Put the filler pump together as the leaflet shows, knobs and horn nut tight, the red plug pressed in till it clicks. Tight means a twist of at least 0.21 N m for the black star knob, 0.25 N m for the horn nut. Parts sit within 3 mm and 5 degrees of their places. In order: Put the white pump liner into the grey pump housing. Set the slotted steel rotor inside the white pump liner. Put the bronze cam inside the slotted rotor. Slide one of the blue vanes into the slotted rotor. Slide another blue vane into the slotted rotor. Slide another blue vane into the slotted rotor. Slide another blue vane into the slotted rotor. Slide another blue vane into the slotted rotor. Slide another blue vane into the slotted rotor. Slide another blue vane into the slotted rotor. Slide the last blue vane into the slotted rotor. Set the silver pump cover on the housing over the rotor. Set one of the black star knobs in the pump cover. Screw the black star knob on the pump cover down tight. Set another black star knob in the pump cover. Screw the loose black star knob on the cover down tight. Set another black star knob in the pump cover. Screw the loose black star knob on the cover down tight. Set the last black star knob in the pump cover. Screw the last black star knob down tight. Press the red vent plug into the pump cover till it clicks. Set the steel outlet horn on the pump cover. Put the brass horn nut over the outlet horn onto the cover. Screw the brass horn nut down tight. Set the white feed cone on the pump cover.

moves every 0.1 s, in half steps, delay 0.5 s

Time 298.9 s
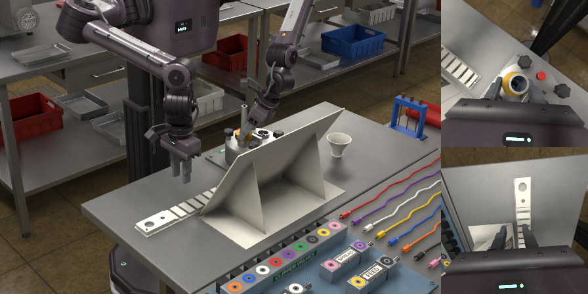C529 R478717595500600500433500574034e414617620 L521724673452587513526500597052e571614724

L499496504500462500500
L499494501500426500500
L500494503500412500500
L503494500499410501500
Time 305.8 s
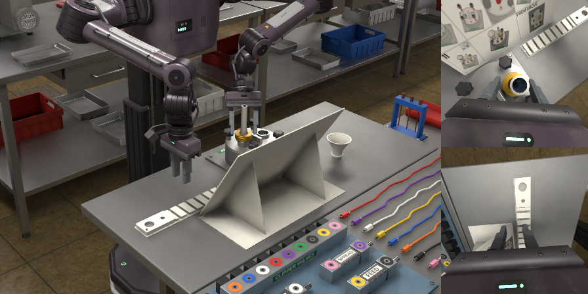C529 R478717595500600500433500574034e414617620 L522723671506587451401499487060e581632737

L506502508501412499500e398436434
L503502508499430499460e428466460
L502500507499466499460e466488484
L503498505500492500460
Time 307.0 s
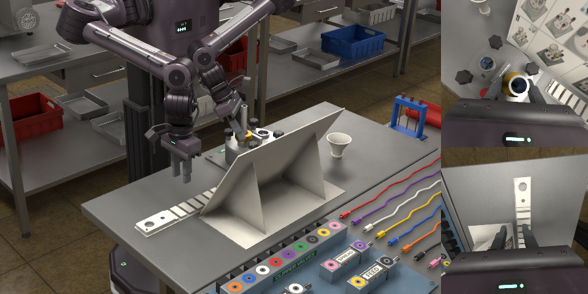C529 R478717595500600500433500574034e414617620 L524724672549586487474500403052e545621700

L496500499501582501500
L497502500501578501500e559466569
L496502502500576500500
L496500502500576500500
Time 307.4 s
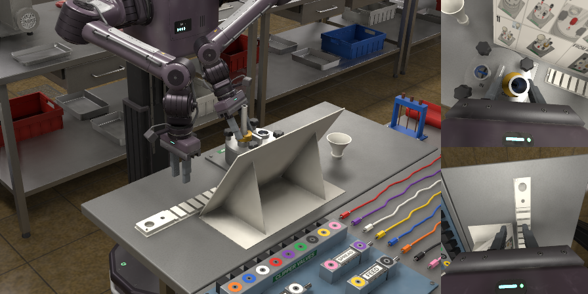C529 R477717595500600500433501574034e414617620 L523724671540586470440500420052e548614703

L496500502500582500500
L493500502501588499500e545506561
L495500503501590499500e552534565
L495500503500590500500e544546553
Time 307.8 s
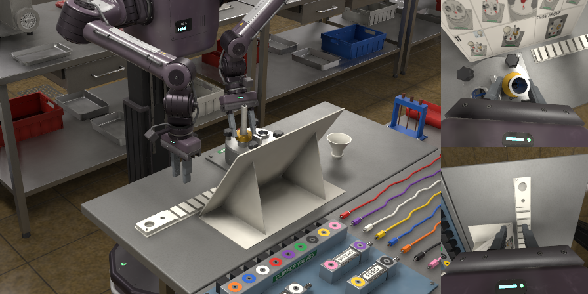C529 R478717595500600500433500574034e414617619 L523724671514587452404500472052e562607717

L493500505500590500500e530546529
L495500506500590500500e517544507
L496500507500590500500e503542484
L496500507500590500500e491536462
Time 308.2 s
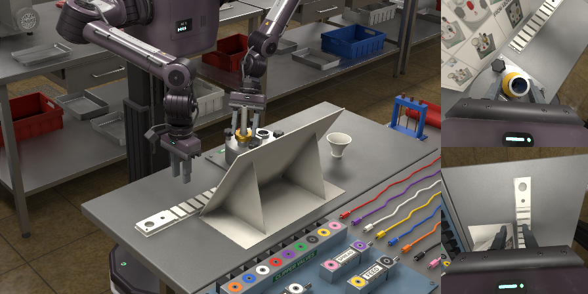C529 R478717595500600500433500574034e414617619 L522724671483587453406500534052e572604731

L496500507500590500500e474520439
L499500507500588500500e451496419
L498500506500560500500
L499500504500522500500
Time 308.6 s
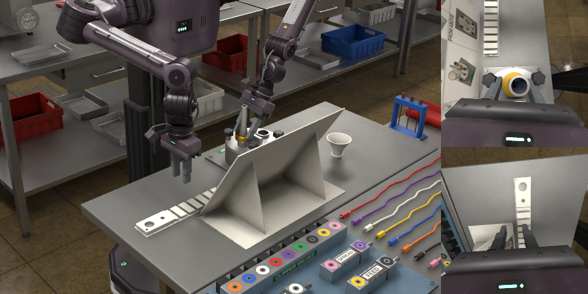C529 R478717595500600500433500574034e413617620 L521724672457587475450500586052e579613738

hold
hold
L497500503500500500510
L497500503500500500508
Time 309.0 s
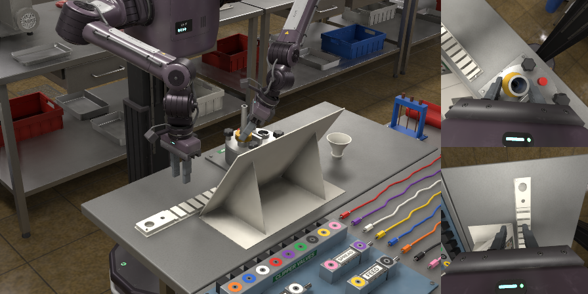C529 R477717595500600500433500574034e413618620 L521724673451587508516500599052e573615727

hold
hold
L500498503500496500500
L501496501500468500500
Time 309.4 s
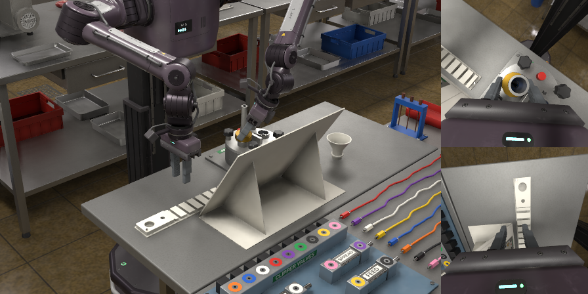C529 R478717595500600500433500574034e413618620 L521724673452587513526500597052e571615724

L500494500500432500500
L501494501499414501500
L503494500499410501500
L503496497500410500500
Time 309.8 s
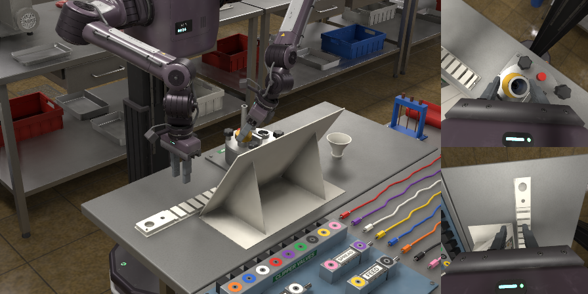C529 R477717595500600500433500574034e413618620 L520724673452587513526500597060e571615724

L501498496500410500500
L501498496500410500500e512520532
L503498497500410500500
L504500498500410500500
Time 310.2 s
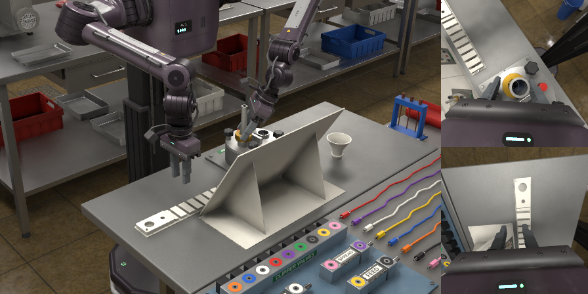C529 R477717595500600500433500574034e413618620 L520723672451587491483500599060e579619737

L507500501499410499500
L507498501499416499500
L504500501500422500500
L504500501500426500500
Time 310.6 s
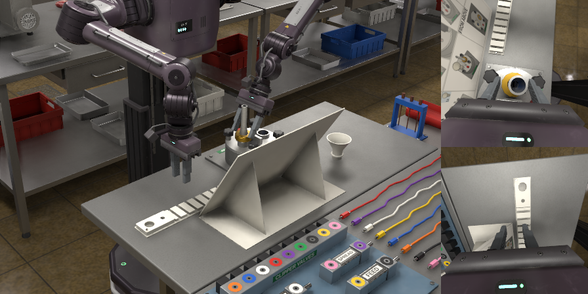C529 R478717595500600500433500574034e413617620 L521723671468587462424500565060e584626749

L504500501500428500500
L504500504500430500500
L503500505501428499500e420490397
L503500505501424499500e400432387
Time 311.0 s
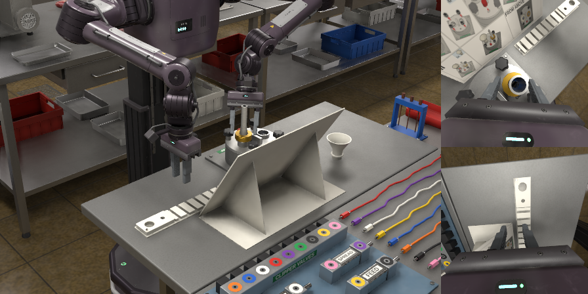C529 R478717595500600500433500574034e414617620 L522723671502587450400500496060e581632738

L506500505500418497500e386414402
L506500508500412497500e392432429
L503500508501426499460e427464459
L503500505500462500460e466486484
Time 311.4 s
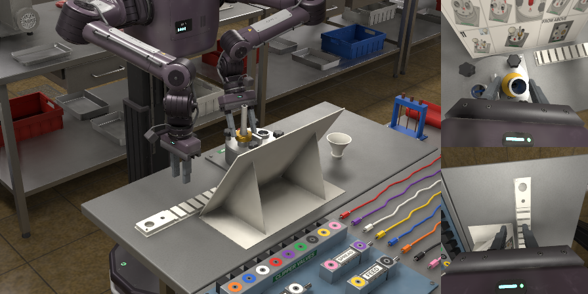C529 R477717595500600500433500574034e414617620 L523723671526587458417499444060e567636717

L503500505500490500460
L503500505
L501498501499500501490
L501498501499500501490
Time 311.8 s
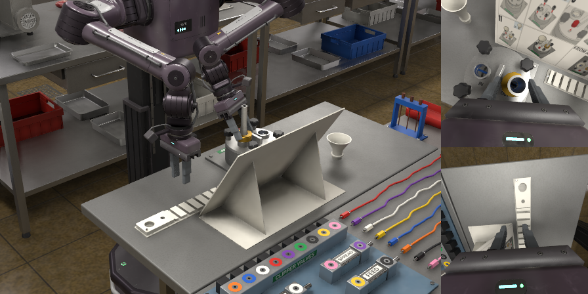C529 R477717595500600500433500574034e414617620 L523724671546586479458500409060e549623702

L500500500499518501490e502480504
L501500499500554500500e508454512
L500500497500582500500
L498500496500590500500e562472544
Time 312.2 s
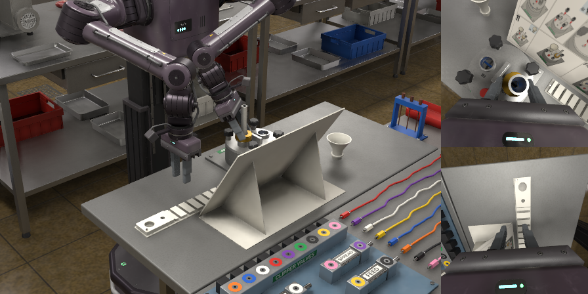C529 R478717595500600500433500574034e414617620 L524724672549586487474500403052e545621700

L497500497500588500500
L497500497500584500500
L497502500501580501500e564466570
L497502500500578500500
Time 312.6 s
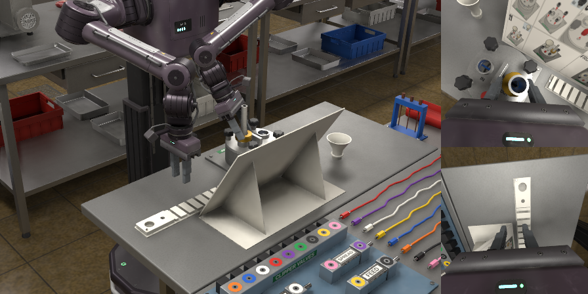C529 R477717595500600500433501574034e414617620 L523724672545586478456500410052e545616701

L496500502500576500500
L494500500500580500500
L494500500500588500500e542502561
L493500502500590500500e551530564
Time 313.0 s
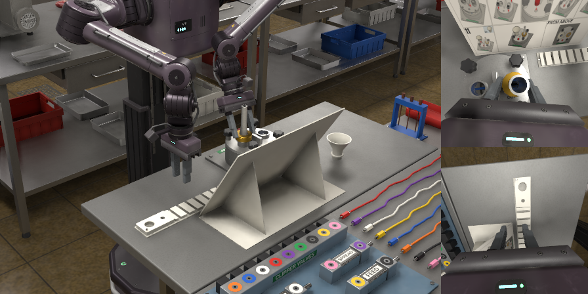C529 R478717595500600500433500574034e414617620 L523724671522587455410500457052e559609713

L495500503500590500500e546544554
L495500503500592500500e533548535
L493500505500592500500e519546512
L495500506500590500500e505542486
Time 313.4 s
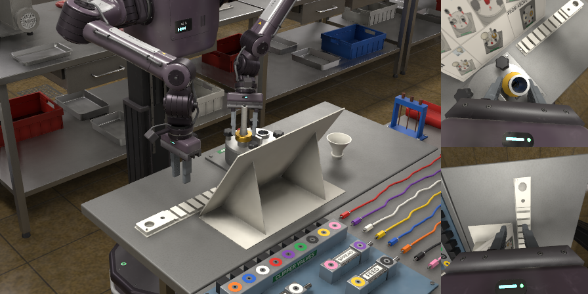C529 R478717595500600500433500574034e414617619 L522724671493587451401500515052e569603727

L496500507500590500500e492536464
L496500507500592500500e475524441
L496500507500590500500
L498500506500562500500
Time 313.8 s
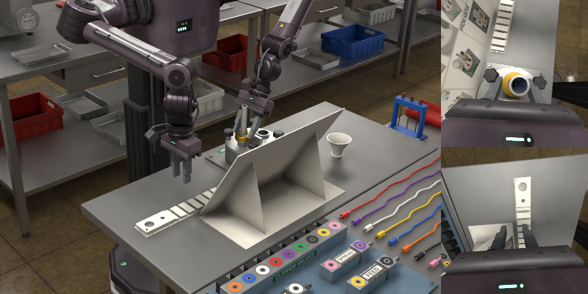C529 R478717595500600500433500574034e414617620 L521724671463587467434500575052e578610738

L497500503500526500500
hold
hold
L497500503500500500510
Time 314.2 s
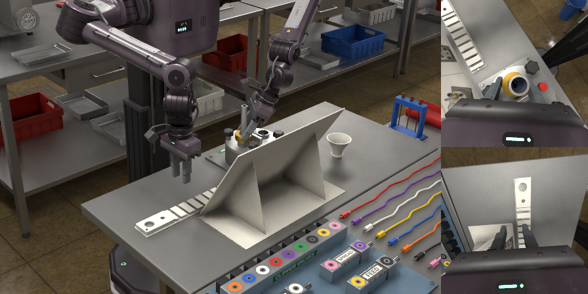C529 R477717595500600500433500574034e413617620 L521724672451587499498500600052e576617732

L497500503500500500508
hold
hold
hold
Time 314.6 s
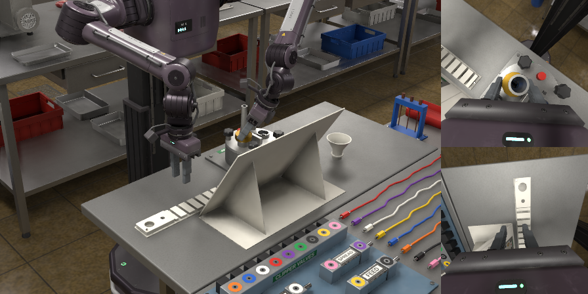C529 R477717595500600500433500574034e413617620 L521724673452587512526500597052e571615724

hold
hold
L500496503500472500500
L500494500500434500500
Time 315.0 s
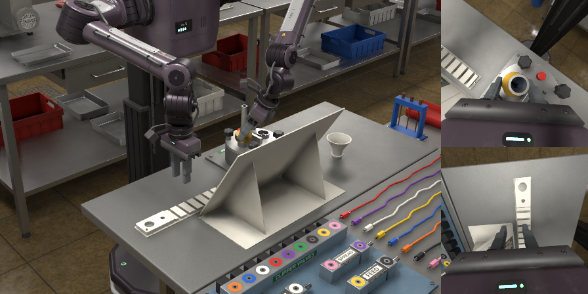C529 R477717595500600500433500574034e413617620 L520724673452587513526500597060e571615724

L501494501499414501500
L503494500499410501500
L501496499500410500500
L501498496500410500500
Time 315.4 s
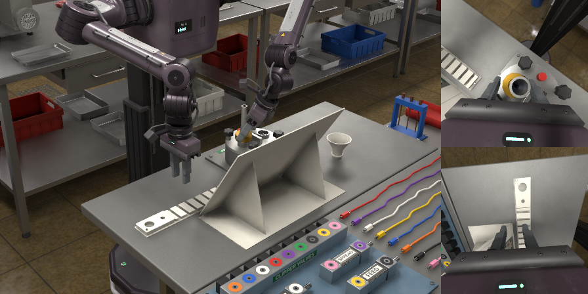C529 R477717595500600500433500574034e413617620 L520724672451587509517500598060e573615726

L502498494500410500500e510522531
L504498496500410500500
L506498500500410500500
L506498502499410499500
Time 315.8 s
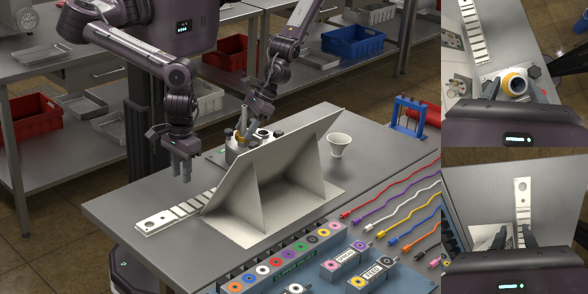C529 R478717595500600499433501574034e413617620 L521723672457587476452500587060e583623745

L504500501499416499500
L504500501500422500500
L504500501500426500500
L504500501500428500500
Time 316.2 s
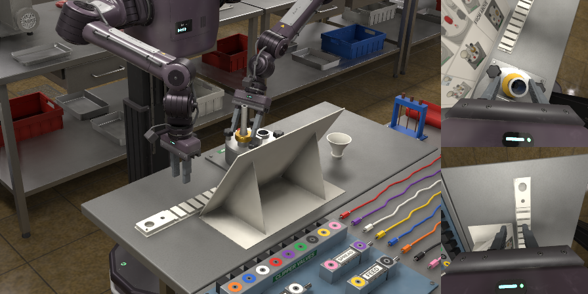C529 R477717595500600500433500574034e413618620 L521723671482587454407500536060e584628748

L503500503500430500500
L503500505500428500500e423496403
L505500507501424499500e404440391
L505500507503418497500e388418400
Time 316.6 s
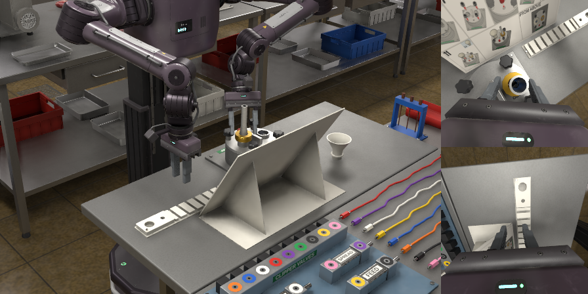C529 R478717595500600500433500574034e413618620 L522723671508587451401500483060e581632738

L505502507500412497500e394430427
L503502508499424499460e419462455
L505500507500458500460e466488484
L504498504500488500460e493498496
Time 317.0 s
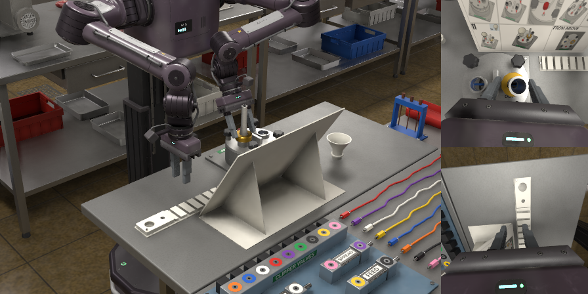C529 R478717595500600500433500574034e413618620 L523723671532587462425499434060e568636717

L503500505
L499500504500500500460
L499500501500500500490
L499500501500516500490e500482503
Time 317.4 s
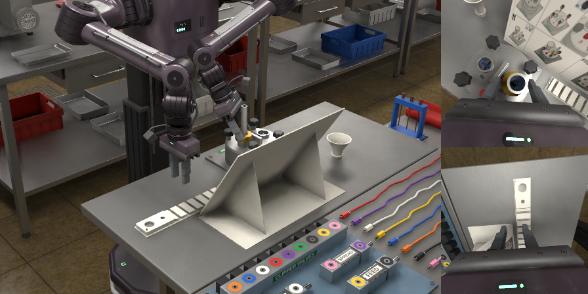C529 R477717595500600500433500574034e414617620 L523724671548586486472500404060e546622701

L499500499500552500490e502456510
L499500499500580500500
L497500497500588500500
L496500499500588500500
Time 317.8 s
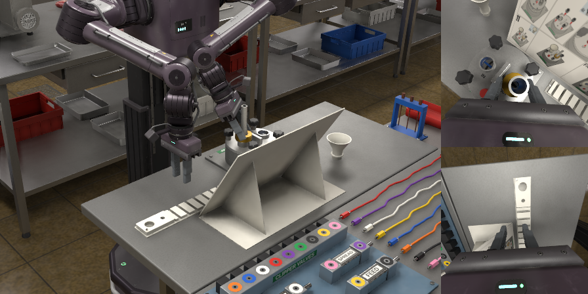C529 R478717595500600500433500574034e414617620 L524724672549586487474500403052e545621700

L496500499501584501500
L496500502500578503500
L496500502500576503500
L496500502500576503500
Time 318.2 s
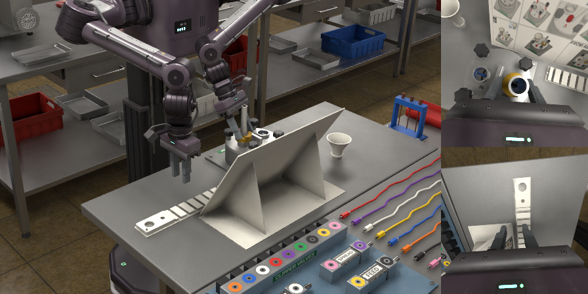C529 R477717595500600500433501574034e414617620 L523724671539586468436500423052e547614703

L495500503500580503500
L495500503500586503500e545500564
L495498503500590503500e554528569
L493498505500590503500e550544561
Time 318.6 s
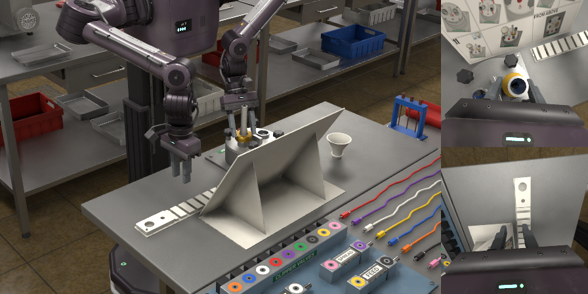C529 R477717595500600500433500574034e414617620 L523724671513587452403501476052e561607716

L495498506500590503500e535548539
L495500506500590503500e521546516
L496500507503590503500e508544491
L498500506501590501500e494540465
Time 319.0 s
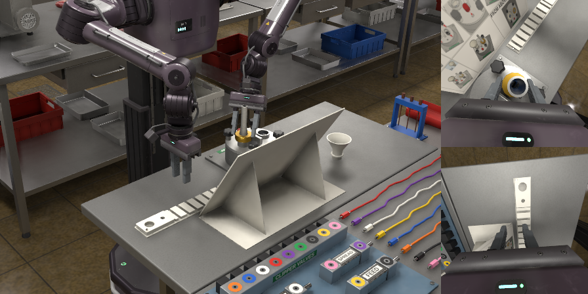C529 R478717595500600500433500574034e414617620 L521724671478587456412502547052e574605733

L499500507503590500500e478526443
L499500507503590500500
L499498507503564500500
L499498504503528500500
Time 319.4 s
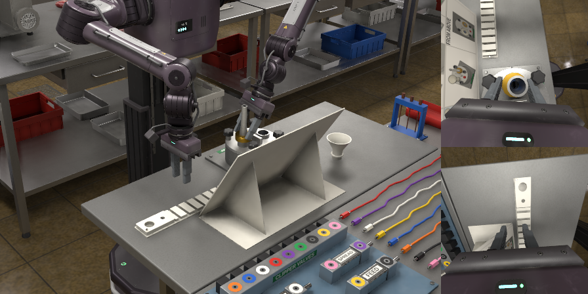C529 R478717595500600500433500574034e413617620 L521724672457587476454502589052e578612738

hold
hold
hold
hold
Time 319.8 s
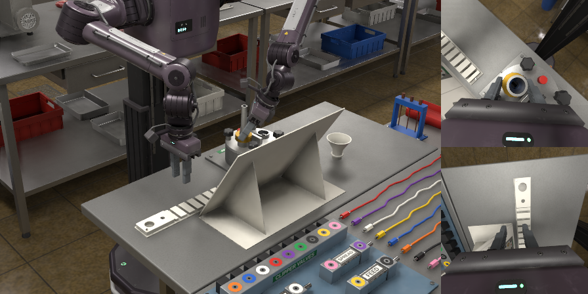C529 R477717595500600500433500574034e413617620 L520724673451587508520502598052e574616728

L500498503503500500510
L500498503503500500508
hold
hold
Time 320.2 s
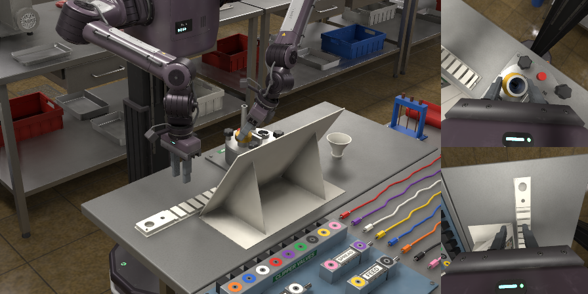C529 R478717595500600500433500574034e413617620 L520724673452587512526502596052e571614724

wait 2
L500498503501490499500
L499496501500456500500
L499494501500424500500
L501496501500412500500
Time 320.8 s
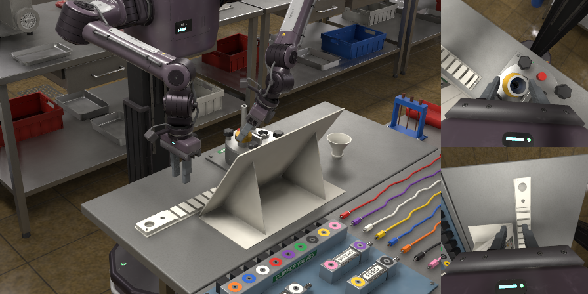C529 R477717595500600500433500574034e413617620 L520724673452587512526501596061e571614724

L503496500499410501500
L501496496499410501500
L501496496500410500500
L503498497500410500500
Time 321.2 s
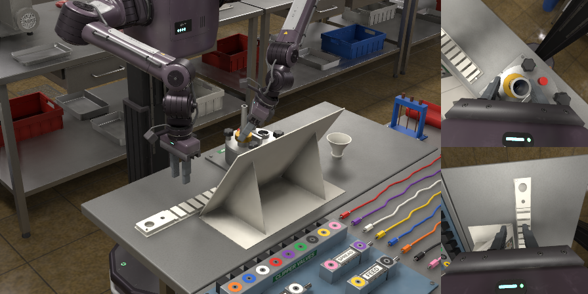C529 R477717595500600500433500574034e413617620 L520724672451587498495500600060e577618733

L504498498500410500500e501518501
L506500500500410500500
L506500500499412499500
L504500501500418500500
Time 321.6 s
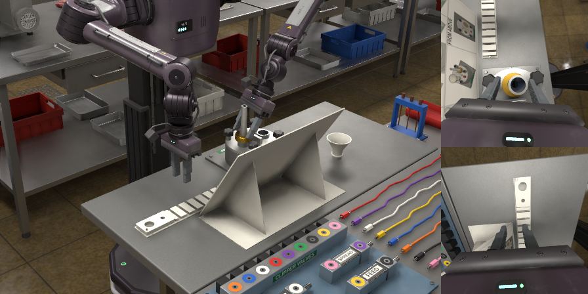C529 R478717595500600500433500574034e413617620 L521723671461587469439500579060e583623746

L504498501500424500500e470536425
L506500502500428500500
L504500504500430500500
L504500504501428499500e430514398
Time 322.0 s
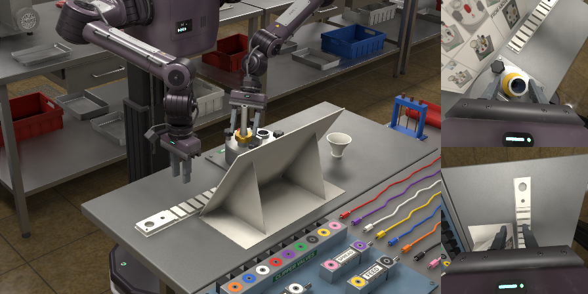C529 R477717595500600500433500574034e413618620 L522723671489587452402500522060e584628747

L502500504501424499500e408464387
Re507502498 L504500504500422497500e394422393
L507500507500416497500e390422413
L506502508500412500460e401442439
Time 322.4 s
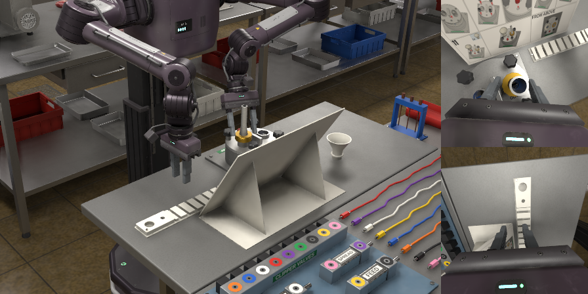C529 R477717595500600500433500574034e414617620 L523723671517587453406499465060e578635732

L503502508500436500460e440468468
L502500507500474500460
L503500505500494500460
L501498501499500501490
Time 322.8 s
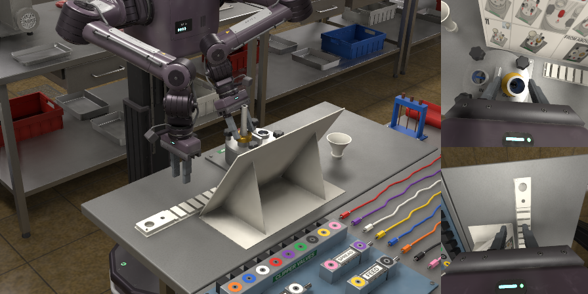C529 R477717595500600500433500574034e414617620 L523724671540587470440500420060e559629709

L500500500500530500490e507478507
L500500497500568500490
L500500497500588500500e545460534
L497500497499592501500
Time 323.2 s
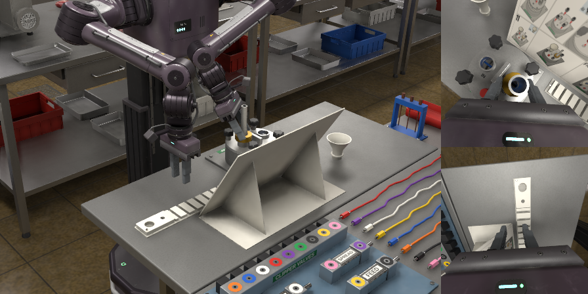C529 R477717595500600500433500574034e414617619 L524724672549586487474500403052e545621700

L497500497499588501500e565460560
L496500499499580501500
L496500499499576501500
L494500500500576503500e554466572
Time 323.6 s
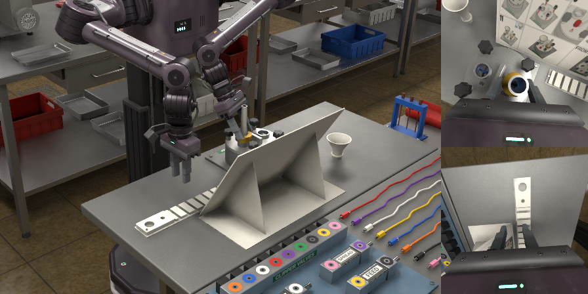C529 R477717595500600500433501574034e414617619 L523724671542587472444501417052e547617702

L496500502500578503500
L494498500500584503500
L493498502500590503500e543504560
L493498502500592503500e553534563
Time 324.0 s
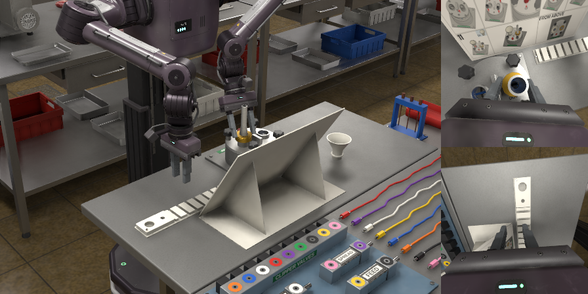C529 R477717595500600500433500574034e414618620 L523724671517587453405501469052e559608714

L495498503500592503500e552552556
L493498505500592503500e538558536
L495498506500592503500e520556510
L495498506500592503500e505552483
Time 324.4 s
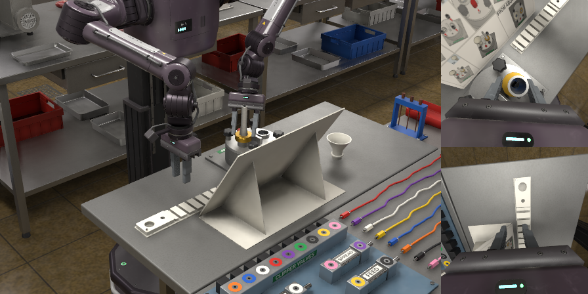C529 R478717595500600500433500574034e414618620 L522724671486587453405501530052e568602727

L496498507500592503500e487538457
L496498507501592501500e462508426
L498498509501590501500
L499498507501572501500
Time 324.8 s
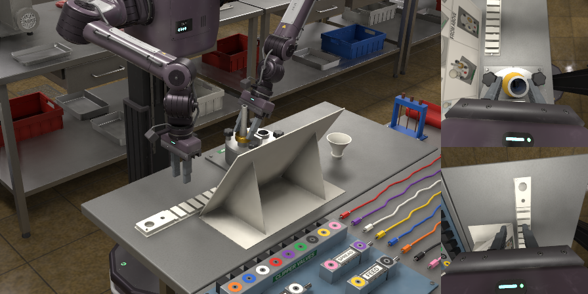C529 R478717595500600500433500574034e414617620 L521724672459587474447501585052e578611738

L499498504503548500500
L499498504501524499500
hold
hold
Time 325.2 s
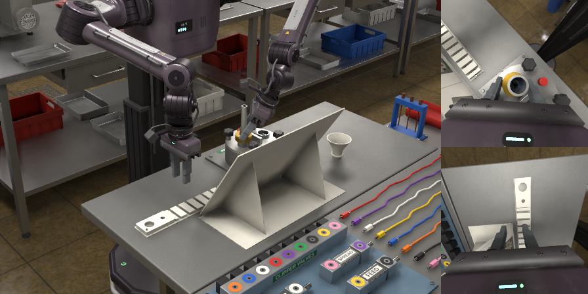C529 R478717595500600500433500574034e413618620 L521724673451587507515501599052e575617730

hold
hold
hold
L499498504503506500514
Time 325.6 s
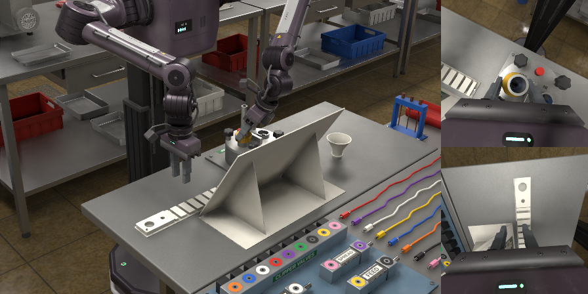C529 R478717595500600500433500574034e413618620 L521724673455587520543501590052e566613719

hold
L499498504501504499500
hold
hold
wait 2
